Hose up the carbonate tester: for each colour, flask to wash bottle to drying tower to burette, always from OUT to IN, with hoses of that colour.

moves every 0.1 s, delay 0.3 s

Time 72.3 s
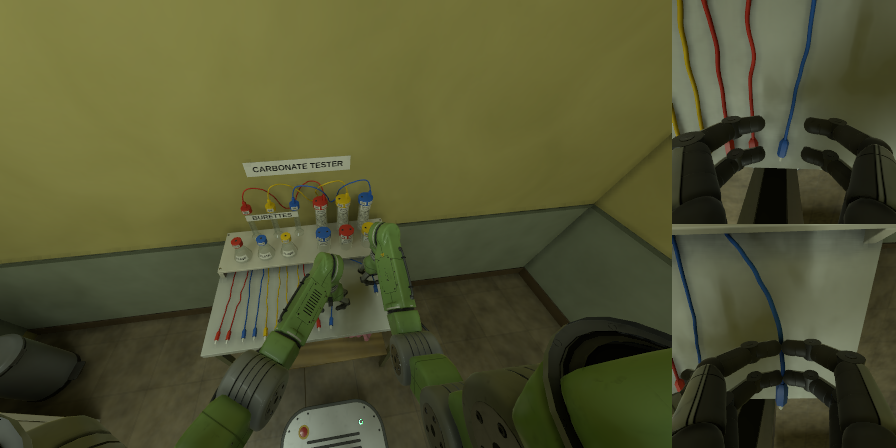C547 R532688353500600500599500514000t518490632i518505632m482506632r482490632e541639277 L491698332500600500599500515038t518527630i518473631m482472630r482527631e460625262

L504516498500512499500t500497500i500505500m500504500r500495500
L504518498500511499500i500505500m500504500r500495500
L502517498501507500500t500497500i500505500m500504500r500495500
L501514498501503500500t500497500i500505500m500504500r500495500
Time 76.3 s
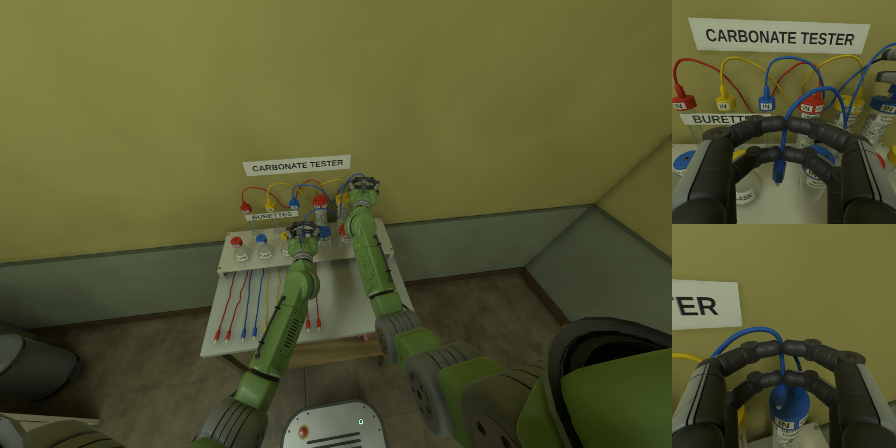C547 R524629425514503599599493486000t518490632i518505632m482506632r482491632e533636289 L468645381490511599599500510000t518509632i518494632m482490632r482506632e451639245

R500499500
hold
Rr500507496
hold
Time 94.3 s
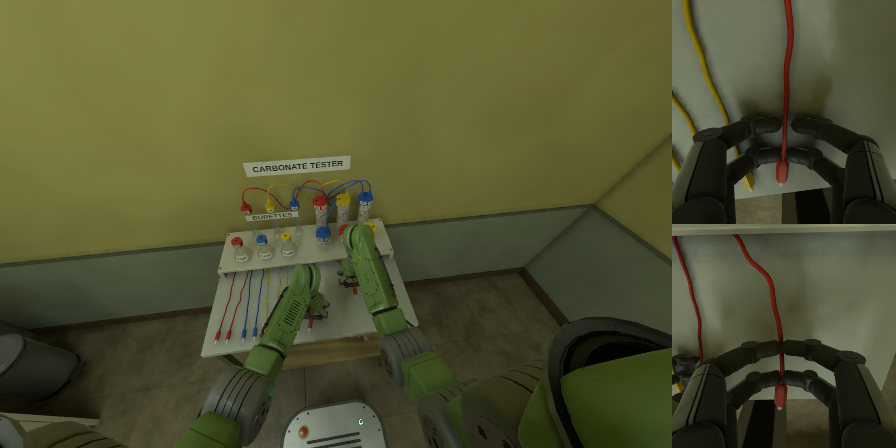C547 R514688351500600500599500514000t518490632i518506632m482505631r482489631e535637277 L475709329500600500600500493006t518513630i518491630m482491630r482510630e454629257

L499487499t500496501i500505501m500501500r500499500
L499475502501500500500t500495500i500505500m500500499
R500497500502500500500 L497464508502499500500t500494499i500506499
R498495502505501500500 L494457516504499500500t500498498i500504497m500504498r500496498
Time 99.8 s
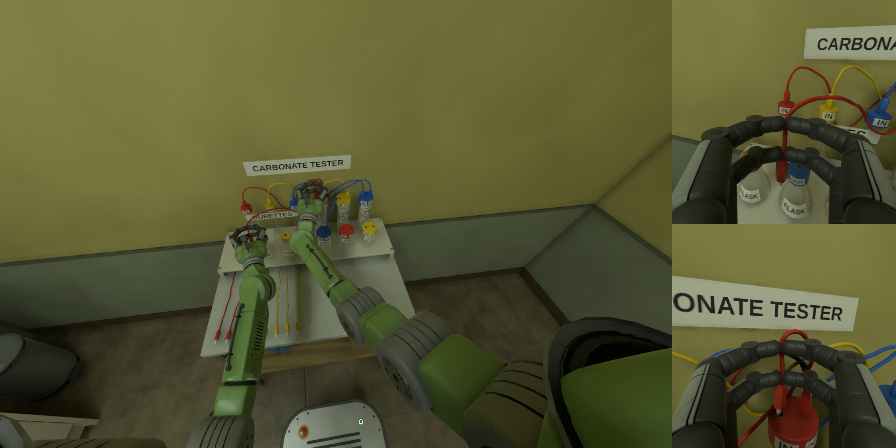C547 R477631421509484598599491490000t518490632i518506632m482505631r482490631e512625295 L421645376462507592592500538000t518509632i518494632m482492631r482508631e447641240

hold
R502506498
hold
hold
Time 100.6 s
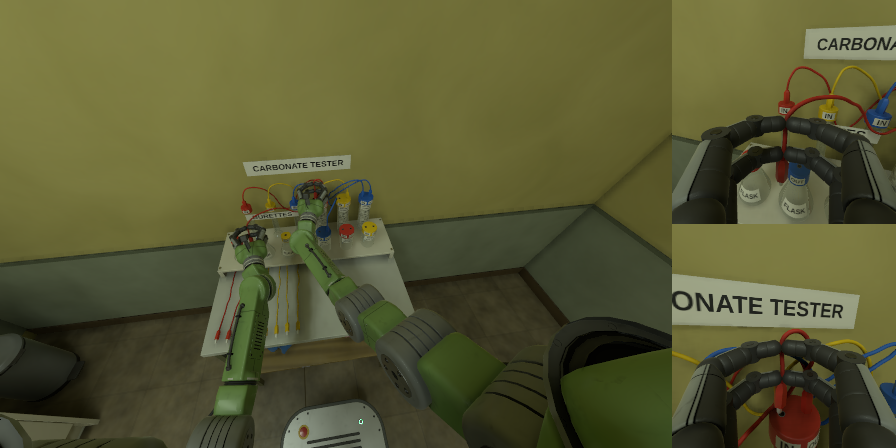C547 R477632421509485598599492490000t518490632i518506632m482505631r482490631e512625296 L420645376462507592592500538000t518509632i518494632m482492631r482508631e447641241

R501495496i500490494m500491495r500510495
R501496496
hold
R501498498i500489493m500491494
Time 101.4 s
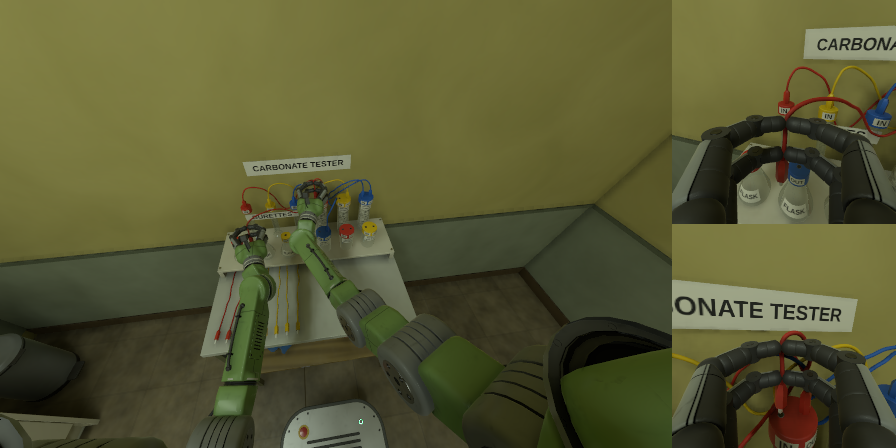C547 R477630420509485599599492490000t518490632i518506632m482505631r482489631e513626294 L421645376462507592592500538000t518509632i518494632m482492631r482508631e447641240

hold
hold
R501499498
R502500498500501500500
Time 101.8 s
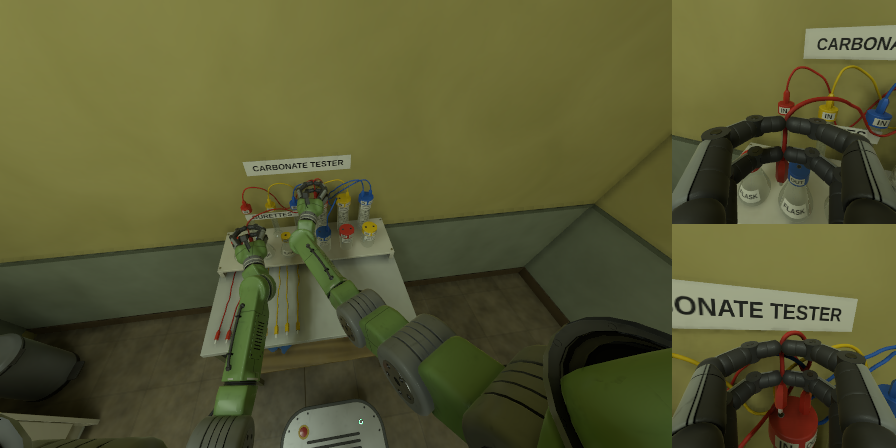C547 R477630420509485599599492490000t518490632i518506632m482505631r482490631e513626294 L421645376462507592592500538000t518509632i518494632m482492631r482508631e447641240

R502501498
R502502500
R502504502
R503505504
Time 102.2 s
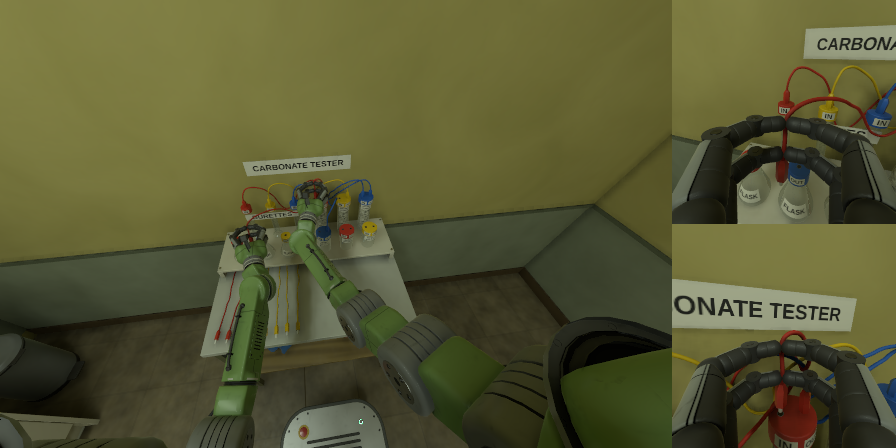C547 R477630420510486598599491489000t518490632i518506632m482505631r482490631e513626294 L421645376462507592592500538000t518509632i518494632m482492631r482508631e447641240

R502506501
R501506498
hold
R501504498
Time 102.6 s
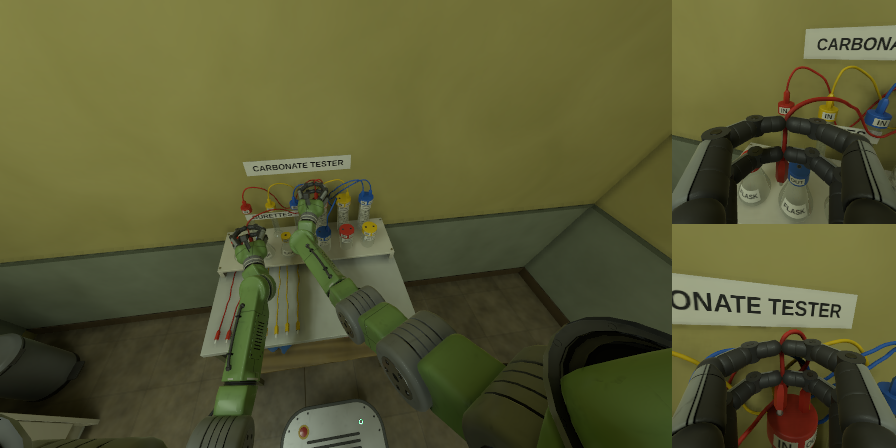C547 R478632421510485598599492489000t518490632i518506632m482505631r482490631e512625296 L421645376462507592592500538000t518509632i518494632m482492631r482508631e447641241

hold
hold
hold
R501512498
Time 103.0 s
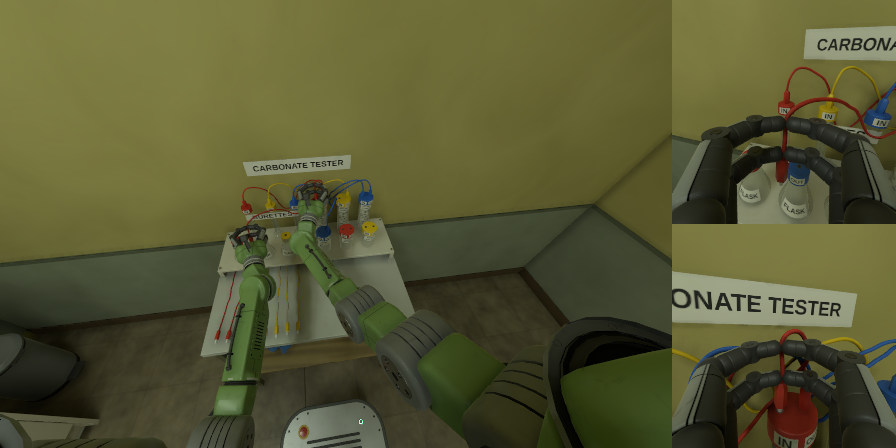C547 R478632421510485598599492489000t518490632i518506632m482505631r482490631e512625296 L421645376462507592592500538000t518509632i518494632m482492631r482508631e447641241

R500521498t500512492i500483488m500484489r500517490
R500525498t500517487i500476481m500477482r500524483
R502528497t500519485i500474478m500475479r500526480
R504532497
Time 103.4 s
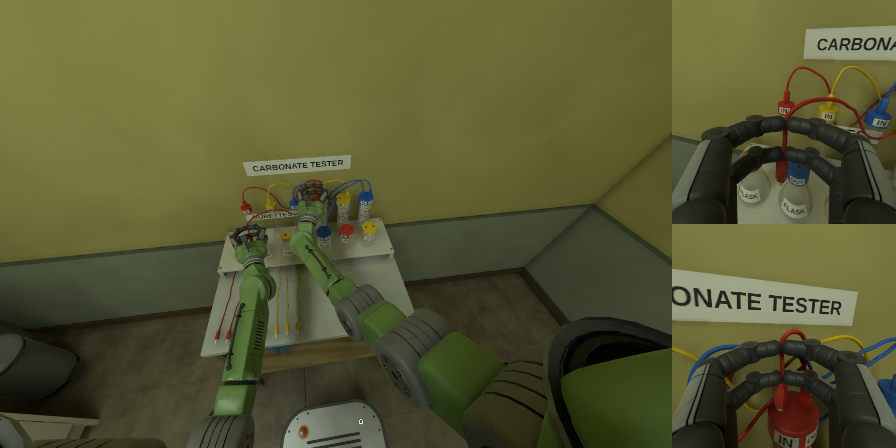C547 R477634421510484598599492489000t518490632i518506632m482505632r482490631e511623297 L421645376462507592592500538000t518509632i518494632m482492631r482508631e447641241

R504532498
R503532498r500525481
Lt501494496i500509495m500508496r500492496
Lt501496497i500506496m500506497r500495497
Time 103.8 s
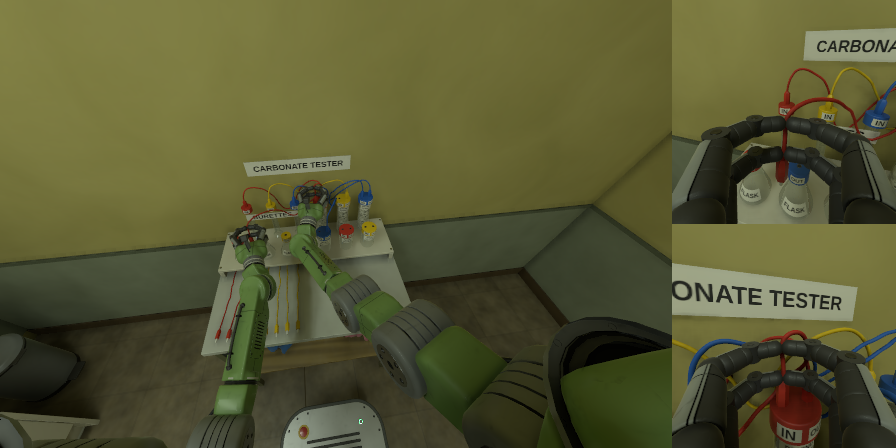C546 R477636423510482598599493489000t518491632i518506632m482506631r482491631e509619303 L420644377462506592592500538000t518509632i518494632m482492631r482508631e446641243

hold
hold
Li500507496r500494497
R503525498 Lt500495497
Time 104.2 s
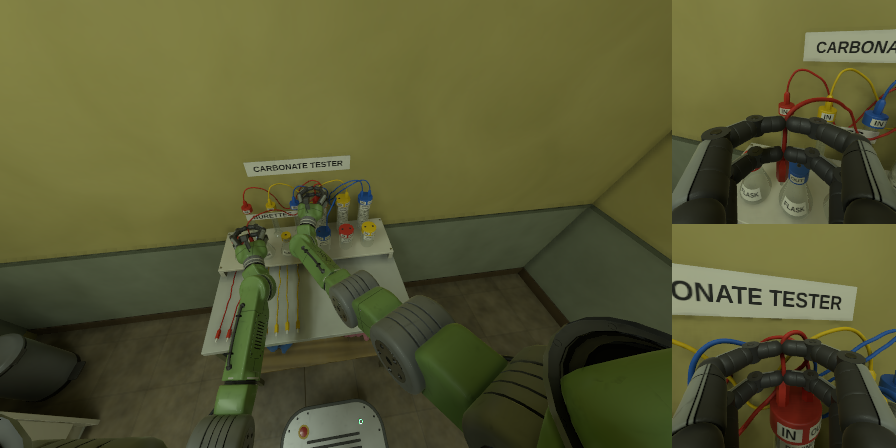C546 R476636424510482598599493488000t518491632i518506632m482506631r482491631e508618304 L420644377462506592592500538000t518509632i518494632m482492631r482508631e446641244

R502514499
R502505499
R501497499 Lm500507496r500493496
R500495499
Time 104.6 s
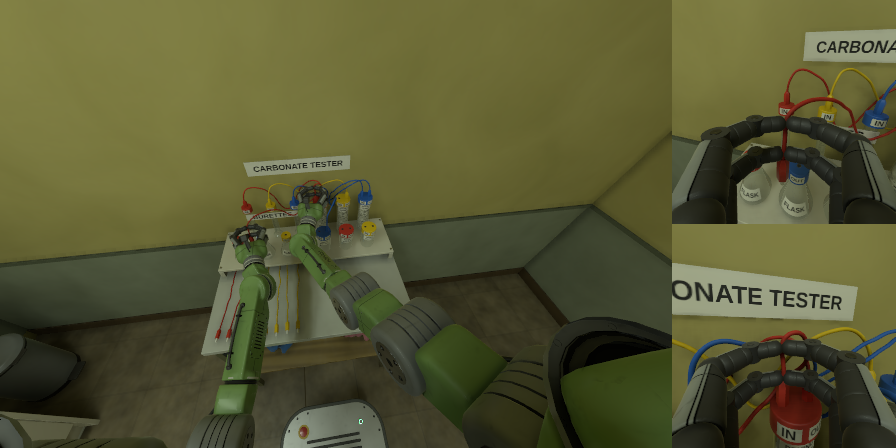C547 R477635423510484598599493489000t518491632i518506632m482506631r482491631e510621301 L420644377462507592592500538000t518509632i518494632m482492631r482508631e446641243

R500495498 Li500508496
Rm500475480
R500497497 Lt500494497i500508495
Rt500515489i500478483m500479485r500520486 Lm500508496r500492496
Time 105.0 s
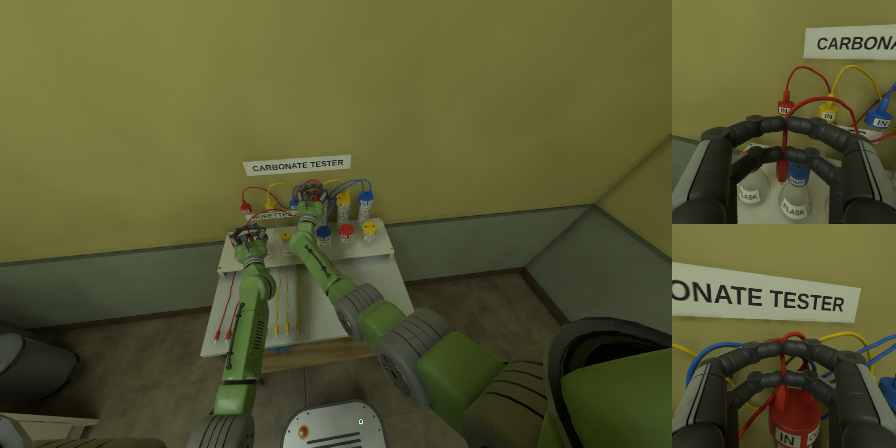C547 R477634421510486599599491489000t518491632i518506632m482505631r482491631e512624296 L420645376462507592592500538000t518509632i518494632m482492631r482508631e447641241

Ri500477483r500521485
Rt501516488i500475481m500477483r500523484 Li500509495
R500498497t501512490i500481485m500482486r500518487 Lt500494496
R500498496t500498496i500499494m500500495r500502495 Lr500492495
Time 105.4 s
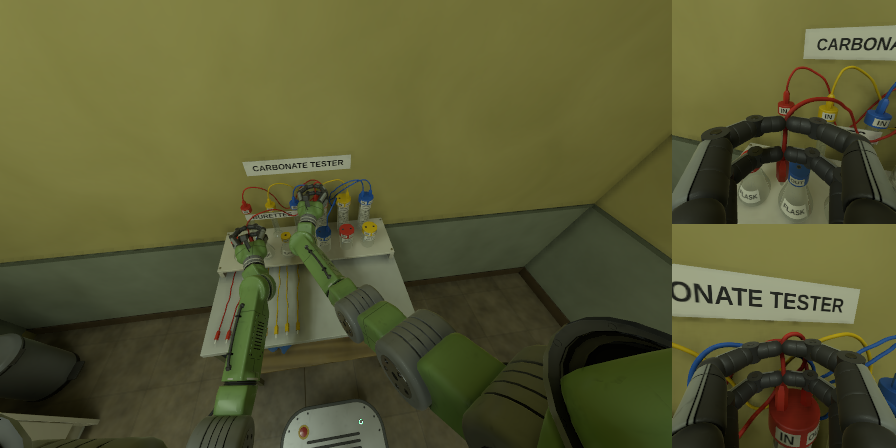C547 R477634421510486599599491489000t518491632i518506632m482505631r482491631e512624295 L421645376462507592592500538000t518509632i518494632m482492631r482508631e447641240

R500499492t500486499i500517498m500517499r500486499 Li500509494m500509495
R500499488499500500500t500482501i500522500m500522500r500482500 Lr500491495
R502501478495500502500t500482503i500524502m500522501r500481501 L502499498
R506502468490501504500t500492502i500514501m500511501r500490501 L504499499t500493496i500510494
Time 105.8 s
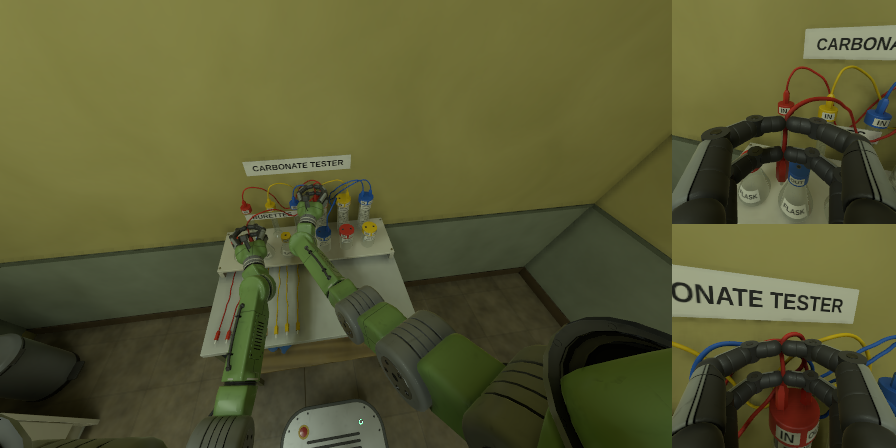C547 R477634419510485598599491489004t518488629i518508629m482509629r482489629e512625294 L421645375462507592592500538000t518509632i518494632m482492631r482508631e447641240

R516504456484501506500t500498500i500504500m500503500r500497500 L516499501501503500500
R526505448480501507500t500501499i500499500 L532499504501506500500
R536509449479500506500e530525459 L549499507501508499500
R545512456480500505500t500501499i500498500e530519465 L561499509502510499500
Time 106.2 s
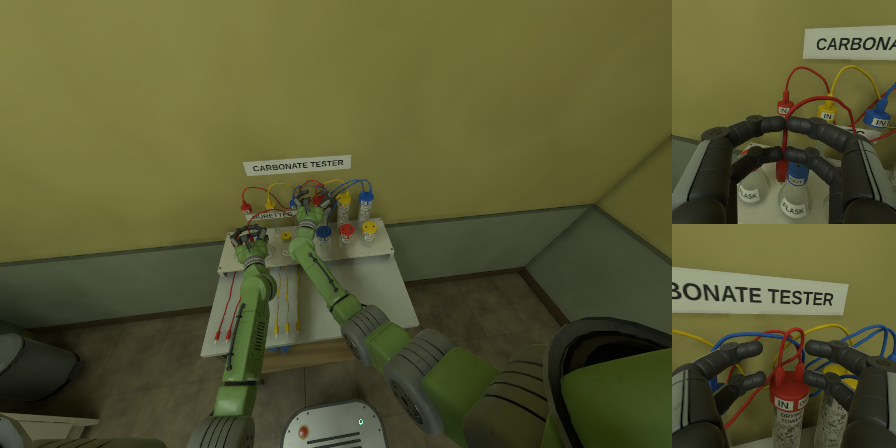C547 R480635407511500599599495489042t519472632i518530631m482528631r482472631e518635282 L423645376463507593593500537000t518509632i518494632m482492631r482508631e447641240

R554517470483501504500e529514472 L567500511502512499500t500494496i500509494r500492495
R561521482486503503500e526509478 L568499511502513499500
R566525490488504502500e524507482 L567500511501513499500t500493496i500510494r500491495
R567524492489504501500e521505484 L567499510501513499500t500492495i500511493m500510494r500490494
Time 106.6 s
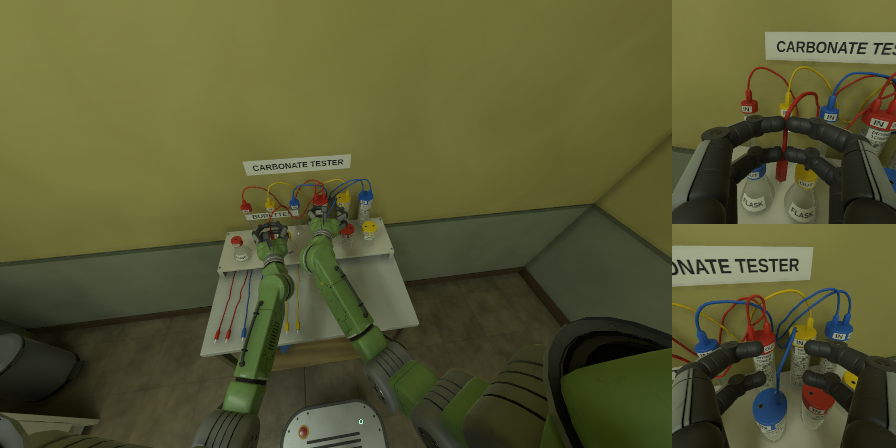C547 R496640390509527596600500491039t519473631i518527631m482527631r482472631e530643267 L446644380476505597597498524000t518509632i518494632m482492631r482508631e449642244

R567524491489504501500e518504485 L568499510502513498500
R566523490489504501500 L568499510502512498500
R563525488487504502500 L567499510501512498500
R558529486483505503500 L567499511501513498500
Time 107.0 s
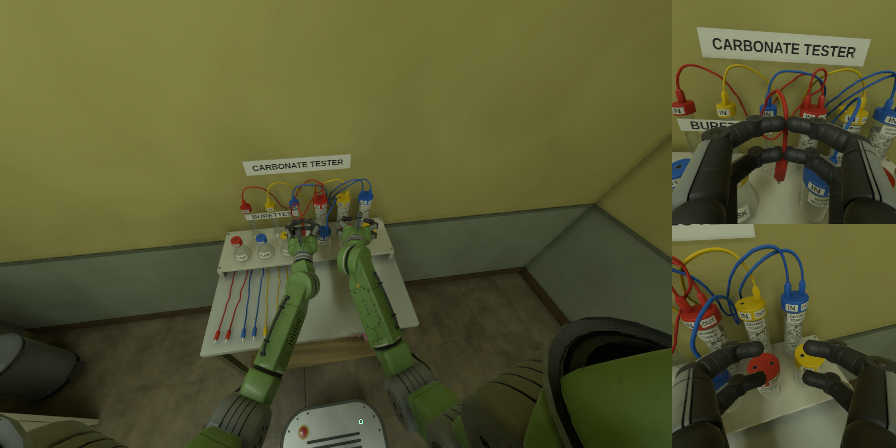C547 R527651385513545588599500486038t519473631i518527631m482527631r482472631e539645260 L478644385495502600600496505000t518509632i518494632m482492631r482508631e453642249

R551534481479507504500 L560501513501512498500
R546538476475508505500 L550503517501510499500
R540537475474508506500 L533506520500507499500
R536535477475508507500 L518507522
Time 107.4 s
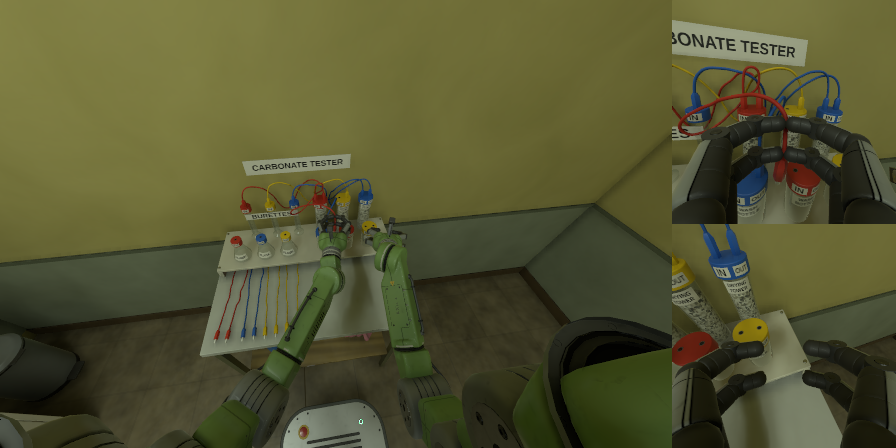C547 R548663380515563576598501480038t519473631i518527631m482527631r482472631e543645258 L502643390509500600599494491000t518509632i518494632m482492631r482508631e461640259

R527525483481506505500 L506507519500501500500
R516515489488504503500 L501505513
R506505494494502501500 L499503507t500494496i500509494m500508495r500492495
L498501503t500495497i500507496m500506497r500494497
